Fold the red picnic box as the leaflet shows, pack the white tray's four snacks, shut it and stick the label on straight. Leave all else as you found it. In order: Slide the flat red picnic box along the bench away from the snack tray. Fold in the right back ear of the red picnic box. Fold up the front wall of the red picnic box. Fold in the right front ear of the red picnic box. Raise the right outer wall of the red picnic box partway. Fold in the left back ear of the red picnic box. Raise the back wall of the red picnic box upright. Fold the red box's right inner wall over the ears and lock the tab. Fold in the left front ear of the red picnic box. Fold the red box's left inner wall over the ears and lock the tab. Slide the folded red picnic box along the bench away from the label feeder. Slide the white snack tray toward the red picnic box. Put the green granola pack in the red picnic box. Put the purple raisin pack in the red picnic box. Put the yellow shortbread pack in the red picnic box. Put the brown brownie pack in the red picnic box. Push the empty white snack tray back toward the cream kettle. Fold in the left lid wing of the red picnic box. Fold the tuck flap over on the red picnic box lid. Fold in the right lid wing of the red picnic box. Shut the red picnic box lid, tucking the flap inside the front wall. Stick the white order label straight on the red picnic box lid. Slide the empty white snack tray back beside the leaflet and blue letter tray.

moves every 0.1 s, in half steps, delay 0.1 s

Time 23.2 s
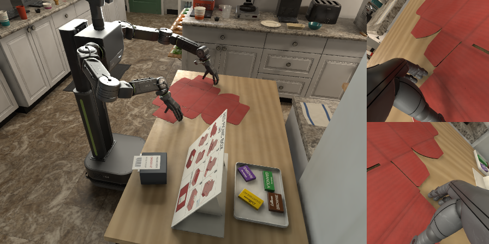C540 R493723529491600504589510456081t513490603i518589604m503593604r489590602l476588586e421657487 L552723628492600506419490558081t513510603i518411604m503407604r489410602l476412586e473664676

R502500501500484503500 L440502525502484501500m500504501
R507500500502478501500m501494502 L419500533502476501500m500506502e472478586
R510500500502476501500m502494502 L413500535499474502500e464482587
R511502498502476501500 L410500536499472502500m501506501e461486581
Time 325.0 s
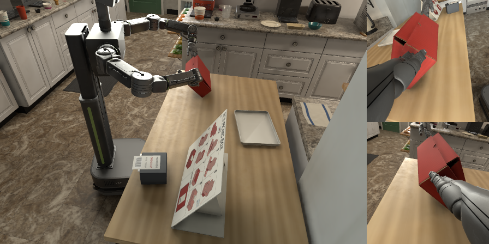C540 R510698560455587522546502589024t547587562i522620582m503627588r485621582l467603572e459650488 L513699662462591481459502591023t547413562i522380579m503373583r485378582l466397571e449651705

Rm508505491 Li503497497m504493493
Ri502504495m508505490 Li503497498m504493493
Lm504493493
Rm508505490 Lm504493493
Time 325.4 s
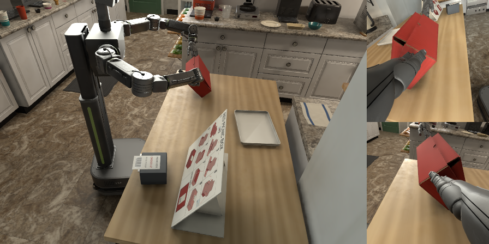C540 R510697560454586522547503588025t547587562i522621581m503628586r485621582l467603572e460650488 L513698662461590481459501591024t547413562i522380580m503373584r485378582l466397571e450651703

R490504507499494492500m508505491 L490504493501504491500i504498498
R474516508499494477500m507505493 L476516492501504478500m505493493
R460528508499494464500 L460528493500506466500i504498498
R453534508499496457500m506505494 L453536493499506457500m505494494
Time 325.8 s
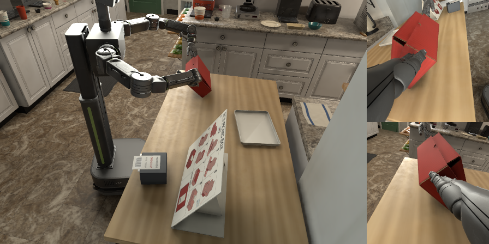C540 R509699560460589522547500588025t547587562i522621581m504628583r485621582l467603572e458650487 L512700662467592481458504591024t547413562i522380581m503372586r485378582l466397571e448651706

R453540508497496456500m506506494 L453540493498506454500i504498498e429512550
R454542509498496454500m506506495 L456544493498506454500i504498499m506494493
R459544509497494453500i503503496e462508475 L460546493498506454500m506493491
R461548509497494453500e465502477 L463548493498506454500i504497497m506492490
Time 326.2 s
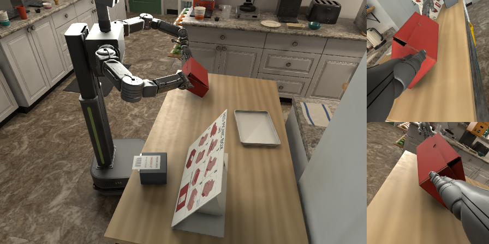C540 R502707560487597520546488588025t547587562i522621581m504628585r485621582l467603572e448652479 L505708663494598480461516591024t547413562i523380583m503373588r485378582l466397571e433654716

R464550509496494455500m506506492 L466550493500506456500i503498497
R467552508497494456500m506506493 L469552492500506456500i503497496
R471552509497494456500i503502497 L474552491501506454500i503497496m507492489
R475554507497494456500 L477554491501506454500m507491488
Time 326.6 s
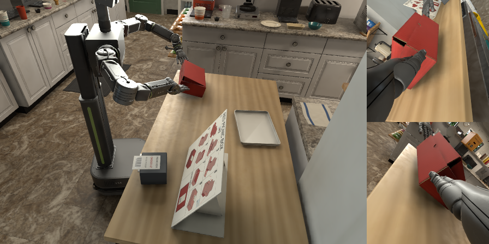C540 R498715560508598519542479588025t547587562i522621580m504628586r485621582l467603572e443653476 L502716663516597480466525591024t547413562i523380583m503373588r485378582l466397571e425657720

R479550509498494459500 L481550491501504458500i503497495m507491487
R482542511497494463500 L484542491500504466500i502499498
R486528502497494473500i503502497m505506491 L490530500502504474500m507494491
R489514487 L494516515i502497496
